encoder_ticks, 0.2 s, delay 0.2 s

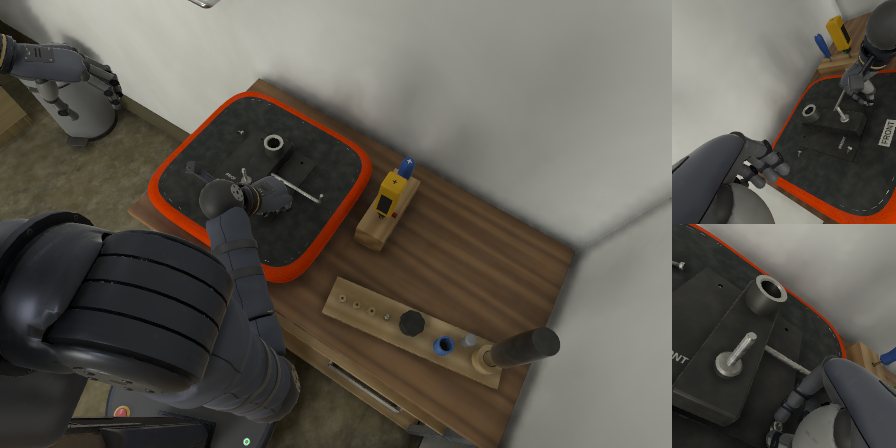R joints -7 14 -27 110 -23 -79 60, 416 -182 84, -1 0 -100, 87 -50 0, 0, tips 15 36 125, 16 59 125, 6 44 72, -9 40 64, -22 40 57. L joints 21 39 -23 125 60 -77 -11, 441 132 300, 6 -9 -99, -54 84 -10, 61, tips 15 -9 125, 21 -85 126, 4 -85 125, -12 -86 122, -27 -88 109. Torso joints 839. Base. Camera 22 -361 902, 43 3 -90, 19 -98 6
1967,2203,1744,3305,1787,1148,2734,0,15,36,125,16,59,125,6,44,72,-9,40,64,-22,40,57,2282,2494,1783,3472,2731,1170,1921,61,15,-9,125,21,-85,126,4,-85,125,-12,-86,122,-27,-88,109,839,0,0,2048

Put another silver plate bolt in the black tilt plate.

1967,2203,1744,3304,1787,1149,2735,5,15,32,125,15,63,125,6,44,72,-10,40,63,-21,40,57,2283,2494,1782,3472,2731,1169,1921,61,15,-9,125,21,-86,126,4,-85,125,-12,-86,122,-27,-88,109,839,0,0,2048
